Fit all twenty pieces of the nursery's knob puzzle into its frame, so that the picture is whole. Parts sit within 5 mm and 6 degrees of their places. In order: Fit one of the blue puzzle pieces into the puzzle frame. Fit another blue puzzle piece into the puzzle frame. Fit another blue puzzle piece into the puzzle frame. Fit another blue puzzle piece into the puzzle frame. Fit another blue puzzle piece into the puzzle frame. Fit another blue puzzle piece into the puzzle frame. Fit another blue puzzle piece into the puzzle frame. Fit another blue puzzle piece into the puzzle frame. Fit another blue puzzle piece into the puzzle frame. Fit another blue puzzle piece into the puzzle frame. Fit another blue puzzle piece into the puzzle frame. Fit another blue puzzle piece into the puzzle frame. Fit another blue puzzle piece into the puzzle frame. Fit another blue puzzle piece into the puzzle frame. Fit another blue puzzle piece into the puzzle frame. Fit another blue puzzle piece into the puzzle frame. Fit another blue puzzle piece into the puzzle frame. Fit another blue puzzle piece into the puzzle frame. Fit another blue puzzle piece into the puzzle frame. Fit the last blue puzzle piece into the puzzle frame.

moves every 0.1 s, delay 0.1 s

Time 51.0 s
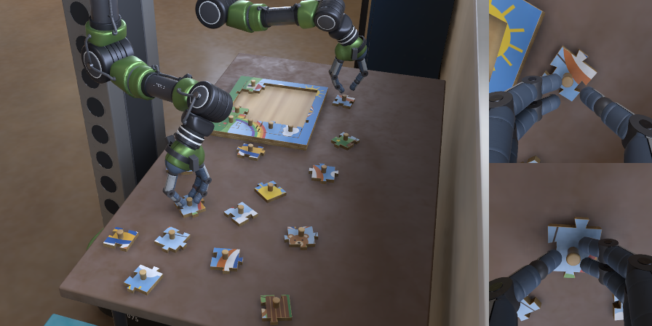C536 R471710504500600500580500559012t500485646i512515647m488515647e421655572 L579702626500600500599500512018t500518646i512483647m488483647e484656660

Rt500506500i500495500m500495500
Rt500506500i500495500m500495500
Rt500501500i500495500m500500499
Rt500502499i500499499m500499499
hold
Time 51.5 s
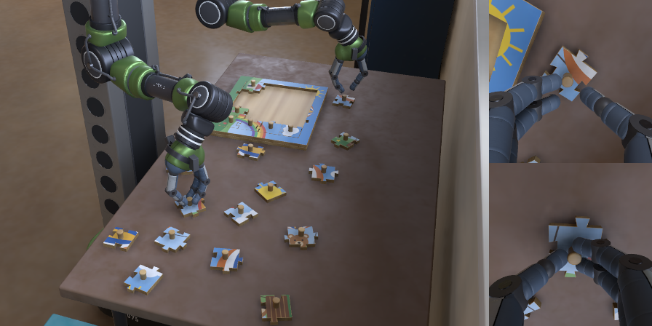C536 R471710504500600500580500559006t500488646i512510647m488513647e421655572 L579702626500600500599500512018t500518646i512483647m488483647e484656660

Rm500498500
hold
hold
R499488500
R500477501
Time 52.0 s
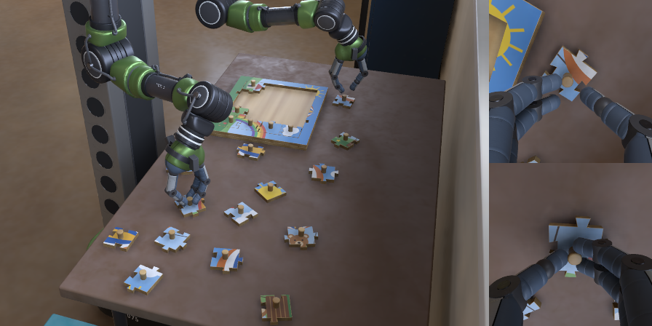C536 R471709504500600500580500559006t500489646i512511646m488512647e421655572 L579702626500600500599500512018t500518646i512483647m488483647e484656660

R506469502500501500500
R516468504500502500500
R541476504497503497500
R567485504494504493500
R590491505492505487500
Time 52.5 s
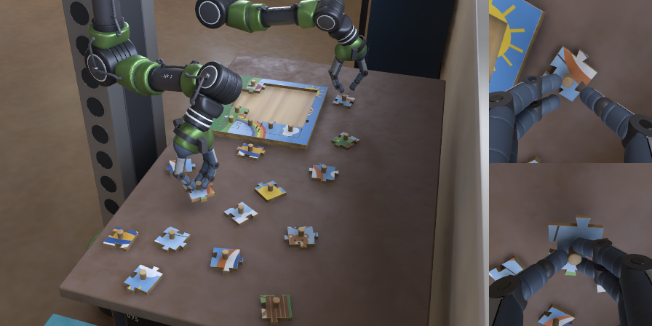C536 R483698505503600496582499557005t500489646i512511646m488512647e427656566 L579702626500600500599500512018t500518646i512483647m488483647e484656660

R602493509492506483500
R605493516494510479500
R603493524497514476500
R597493534503521473500
R590494543509527472500
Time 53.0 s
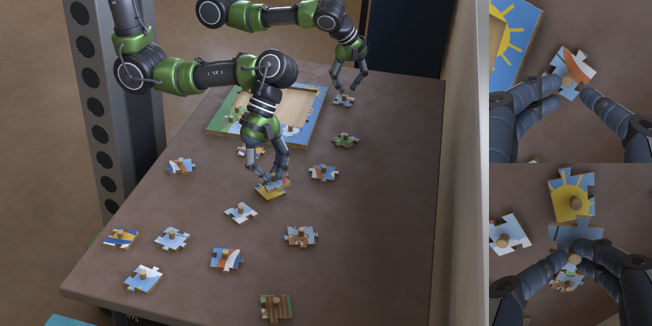C536 R527695511530594486588479543005t500489646i512511646m488512647e446654558 L580703626500600500599500512018t500518646i512483647m488483647e484656660

R579494554517536472500
R567495564524544475500
R547497574532552482500
R526500582537556491500
R499502587539556502500
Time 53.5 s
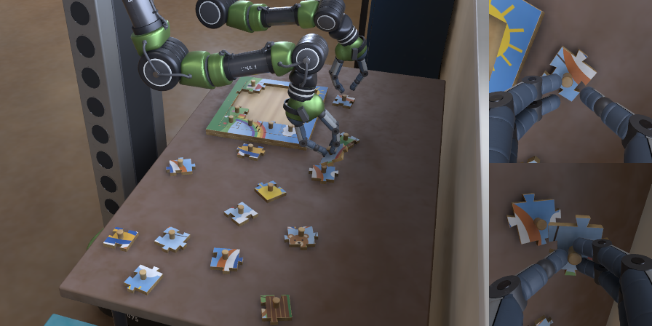C536 R555694538550586487581448473005t500489646i512511646m488512647e457652558 L580703626500600500599500512018t500518646i512483647m488483647e484656660

R476504589537554513500
R452506586531548522500
R435508581524542528500
R421508574515538530500
R417508568509536529500
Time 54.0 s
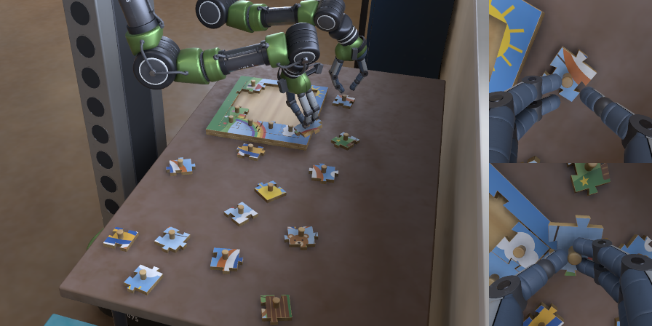C536 R536697574519598498546490412005t500489646i512511646m488512647e449654563 L580703626500600500599500512018t500518646i512483647m488483647e484656660

R428506568506540520500
R445504568504545511500
R463506558502541504500
R475510543502531501500
R486514524502519500500
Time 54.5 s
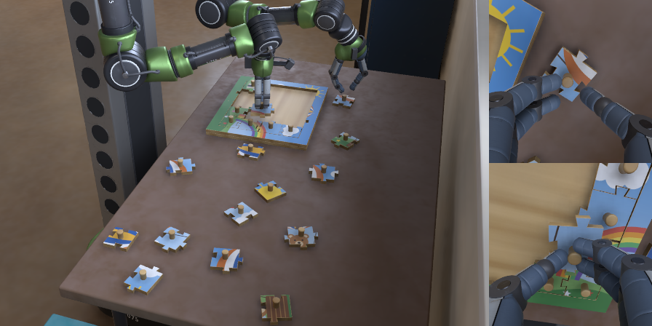C536 R514700599500600499493499400005t500489646i512511646m488512647e430656564 L579702626500600500599500512018t500518646i512483647m488483647e484656660

R493515511
R497511503
R498506500
hold
R499500500
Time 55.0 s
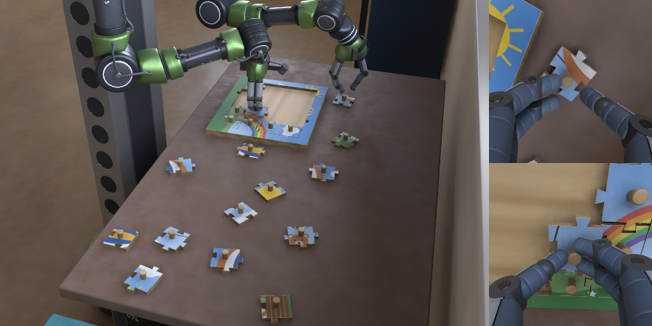C536 R513704602500600500485500401005t500489646i512511646m488512647e427656563 L580703626500600500599500512018t500518646i512483647m488483647e484656660

hold
hold
R500500500500500503500 L499506500
R501501500501500506500 L499513500
R501502500501500506500 L499519501
R500503500 L499520501t500495500i500505500m500505500
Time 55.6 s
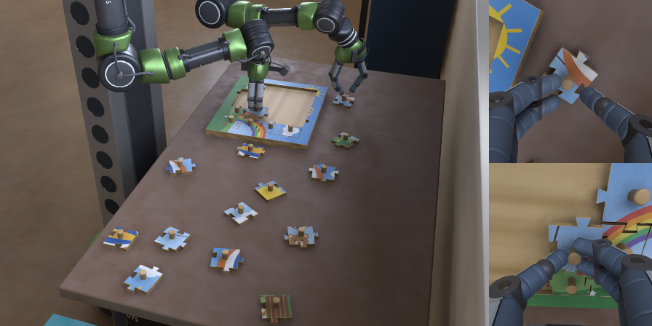C536 R513704602495600501485500401005t500489646i512511646m488512647e429656564 L579706626500600500599500512018t500518646i512483647m488483647e484656660

R500503500 L499514501m500506500
R499504500 Lt500494500i500506500
R499504500 Lt500494500i500506500m500506500
R499504500 Lt500494500i500506500m500506500
Lt500499499i500501499m500501499
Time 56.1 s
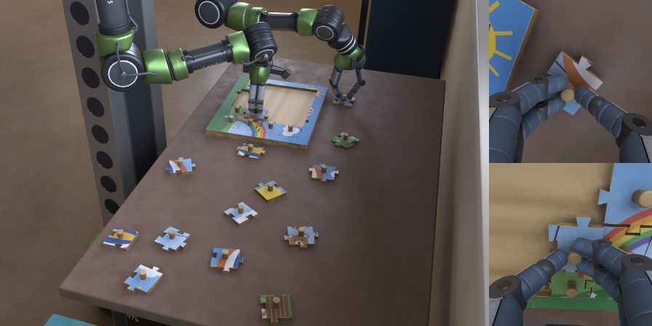C536 R513706602494600501485500401005t500489646i512511646m488512647e430656564 L579710626500600500599500512005t500512646i512489647m488489647e484656661

Lt500499499i500501499m500501499
hold
hold
R499502500500499499500
R499504500500497499500
